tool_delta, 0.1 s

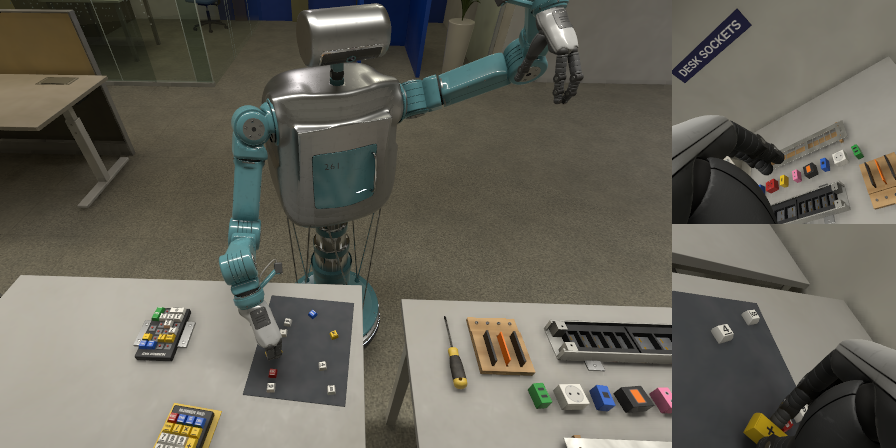R -144 776 408, 0 100 0, 46 0 -89, 2, tips 16 35 124, 16 60 125, 7 43 68. L 423 289 735, 0 100 0, -35 0 94, 96, tips 15 12 123, 21 -106 124, 4 -106 125. Base. Camera 819, 0 68 73, 100 0 0

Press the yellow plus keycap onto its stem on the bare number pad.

R458491487500500529498t501511497i502489497m500500497 L500500500 B500500500
